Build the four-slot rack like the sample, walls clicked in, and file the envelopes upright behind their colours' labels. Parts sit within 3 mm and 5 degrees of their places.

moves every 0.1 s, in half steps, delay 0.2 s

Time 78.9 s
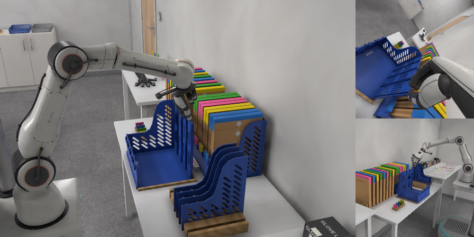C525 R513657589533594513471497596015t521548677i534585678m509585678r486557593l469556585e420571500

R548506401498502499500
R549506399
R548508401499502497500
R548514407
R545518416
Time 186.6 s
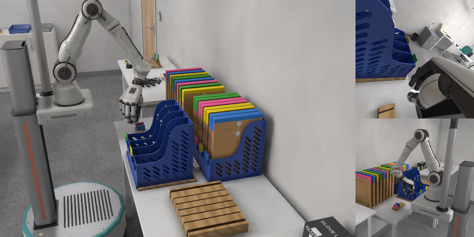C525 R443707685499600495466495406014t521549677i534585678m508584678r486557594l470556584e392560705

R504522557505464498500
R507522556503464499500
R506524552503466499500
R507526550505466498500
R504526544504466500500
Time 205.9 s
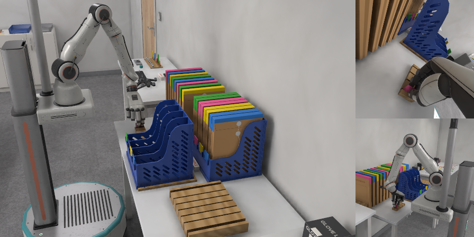C525 R444730722501600500528500404000t521555676i533576677m508576678r486557586l470557577e397570728

R501500498r499501496l500501497
R501500496
hold
Rt502514495r500502499l500501499
R499500497
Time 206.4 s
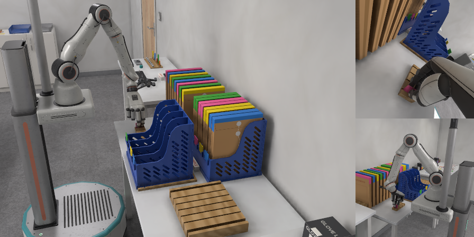C525 R444730722501600501528500404000t521555676i533576677m508575678r486559581l469559573e397570728

hold
R500496496
R500488496500502500500
R500474489500506500500
R498462482500510500500
R498454471500514500500
R497450458500522500500
R498450444499528502500
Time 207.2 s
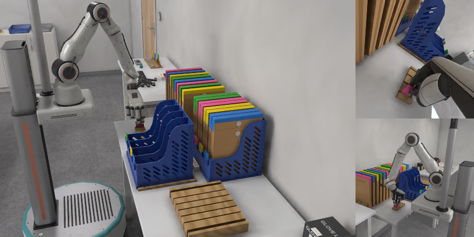C525 R444725720501600501524500403000t521555676i533576677m508576678r486560580l469560572e395567725

R500456434501532503500
R499462425501534503500
R497468418499536502500
R498470416499536502500
R498468416499536502500
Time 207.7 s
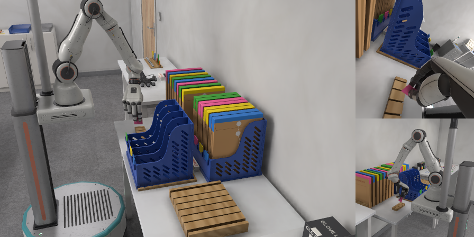C525 R444712704500600502497502400000t521556676i533576677m508576678r486560580l469560572e389560713

R495466417499534502500
R495464417497534501500
R495464417497534501500
R496466415499534502500
R495468412499536504500
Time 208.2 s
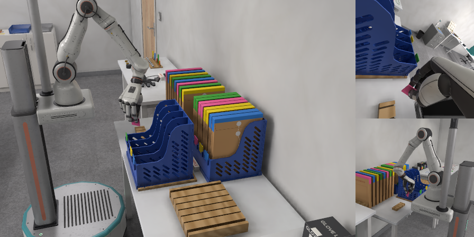C525 R443704684499600503468503405000t521556676i533576677m508576678r486560580l469560572e387557701

R495472412499536504500
R494476414499532502500
R493476412499532502500
R490476413499534504500
R489476410499536504500
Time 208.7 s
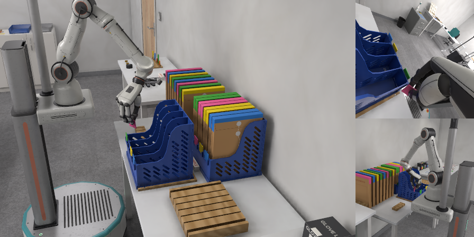C525 R441695658498600505436503423000t521556676i533576677m508576678r486560580l469560572e386556691

R491484411499536502500
R492494414499536502500
R493508422499532504500
R496522437499528504500
R499532452499524502500
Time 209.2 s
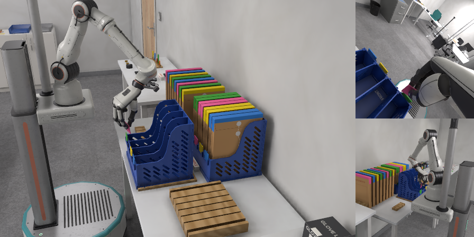C525 R438690634498600508414502449000t521556676i533576677m508576678r486560580l469560572e390560679

R499534468499516502500
R501530481500510500500
R501522492498506499500
R501512498t501513496m500492496r500501499
hold
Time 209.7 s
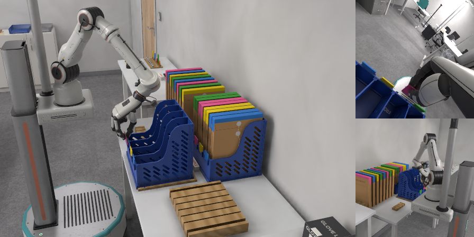C525 R438698621497600509405500467000t521556676i533576677m508576678r486560580l469560572e399567669

hold
hold
hold
hold
R499498504
hold
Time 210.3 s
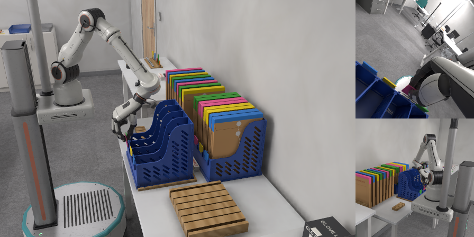C525 R438700621498600508405500468000t521555676i533576677m509575678r486561579l469560572e400568668

hold
hold
R504502500503498503500
R510504502504494506500
R512506502
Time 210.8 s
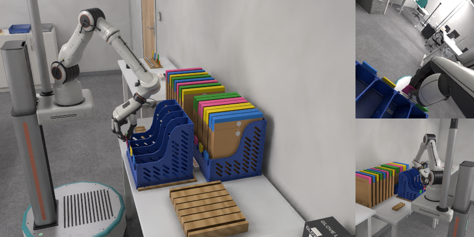C525 R438700621497600508405500468000t521555676i533576677m509575678r486561579l469560572e400568668

R507504503
R501506503
R499508502
R500506500500506500500
R503500499499512502500
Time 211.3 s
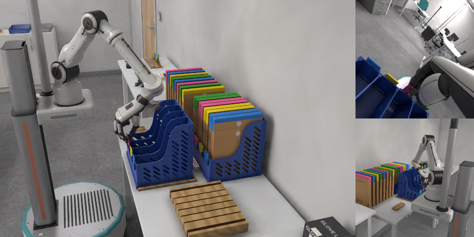C525 R441702622495599510406498466000t521555676i533576677m509575678r486561579l469560572e403571668

R503498499499514502500
R502498501499512502500
R501500503496506500500i499495499
R499502504492500499500
R497502507490498498500
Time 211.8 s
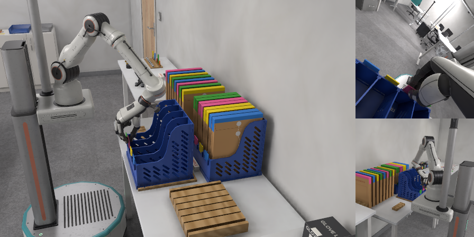C525 R441702621494599509403496475000t521555676i533576677m509575678r486561579l469560572e405573666

R497502507489498500500
R499504508490496503500
R499504508490494503500
R498502506
hold
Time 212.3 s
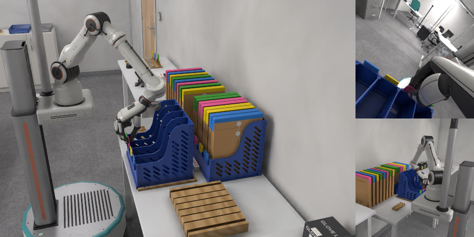C525 R441703622493600500404493473000t521555676i533576678m509575678r486561579l469560572e406573669

hold
hold
hold
R495500502
hold
hold
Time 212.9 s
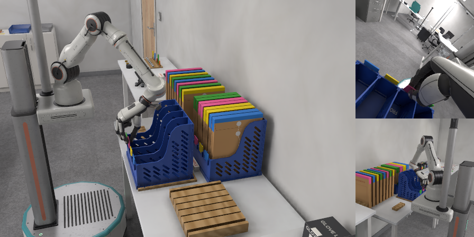C525 R441704623493600498404493472000t521555676i533576678m509575678r486561579l469560572e406572669

hold
R497502501498496499500
R497508501499492497500
R497512501499494497500
R497514501
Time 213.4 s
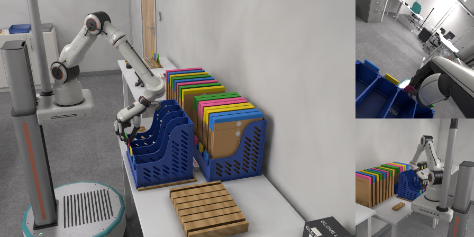C525 R441704623493600497405493470000t522555676i533576678m509575678r486561579l469560572e406572670

R497510501
R497506501
R497504501
hold
hold
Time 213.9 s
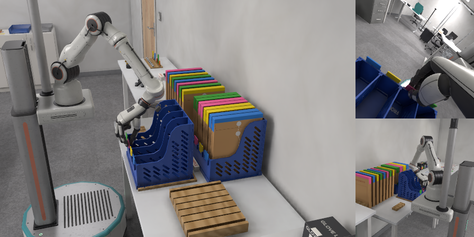C525 R441707623494600497405494468000t522555676i533576678m509575678r486561579l469560572e406573670

R497498501
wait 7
Rt500510497i500497498m499495497
Rt500503499i500499499m500498499
Rt500499500i500501500m500501500
Rt500498500i499501500m500501500
Rt500498500i500502500m500502500
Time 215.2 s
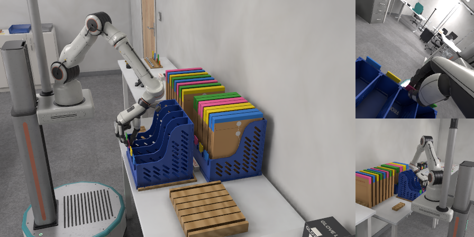C525 R441707623494600497405494468001t522554676i534577678m509576678r486561579l469560572e406573670

Rt500498500i500502500m500502500
Rt500494500i500507500m500508500r500499502l500499502
Rt500493500i500506500m500507500r500498506l501497504
Rr500498505l501497508
Rt499500500r500498509l501499504
Rt500502500l500500502
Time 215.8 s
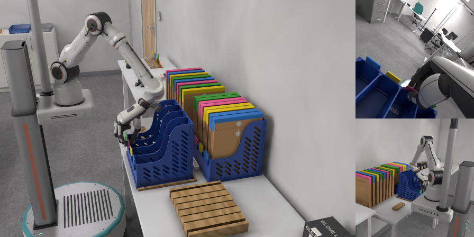C525 R441707623494600497405494468014t522548676i533583678m509583678r486559582l469558574e406573670

Rr500499507l500500502
Rr500500503
Rr500500502l501500502
Rl501500502
R500494500r500500501l500500502
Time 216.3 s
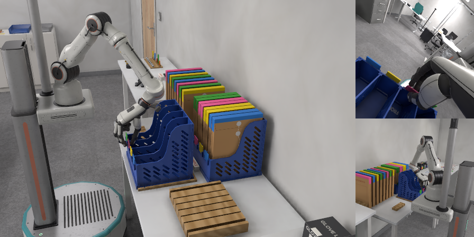C525 R441707623494600497405494468015t521548676i533585678m509585678r486557593l469557581e406573670

R499484502
R501470503l500499502
R506458507500494500500l501499501
R514448514500488500500t500499500i500501500m500501500l501499501
R528438528502478501500
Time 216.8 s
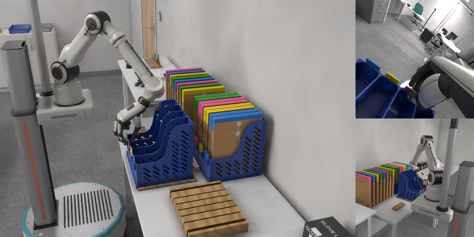C525 R441704623494600497405494468015t521548676i533585678m509585678r486557594l469556583e405571671

R543430540502470501500t500498500i500502500m500502500
R552428548502466501500
R556432549502466501500t500498500i500502500m500502500
R560432551503466499500
R564434552503464497500t500498500i500502500m500502500
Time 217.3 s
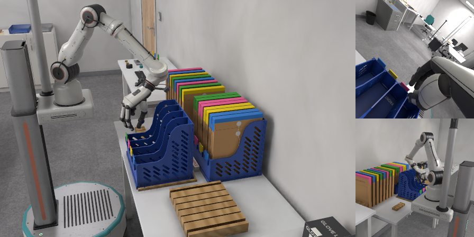C525 R451687631495600497415494448019t521546676i533587678m509586678r486557594l470556584e399564679

R566436551501464498500
R571438549501466498500t500498500i500502500m500502500
R575444544503466497500
R576448542503466497500t500498500i500502500m500502500
R580450543501466496500
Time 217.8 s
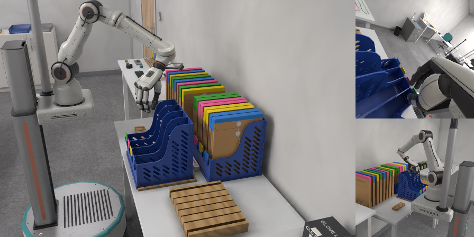C525 R469669645496600497437495422024t521544676i533589678m509589678r486557594l470556584e396561688

R582454544501466496500t500498500i500502500m500502500
R583458546502466494500
R584462549502466494500t501498500i500502500m500502500
R583466551501468496500
R582472555501468496500t500498500i500502500m500502500
